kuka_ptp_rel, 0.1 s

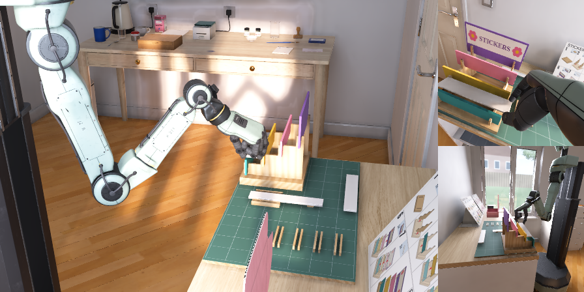R joints -23 8 130 -7 -96 37, 546 205 118, 8 32 -94, 98 -19 2, 16, tips 20 33 148, 20 81 150, 8 54 76, -14 52 68. Torso joints 621. Base. Camera 594 -1201 793, -9 90 -42, 100 9 -2

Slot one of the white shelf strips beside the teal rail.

PTP_REL {A1 0.21, A2 -0.18, A3 -0.21, A4 0.46, A5 0.30, A6 -0.11}
GRIP(0.1)
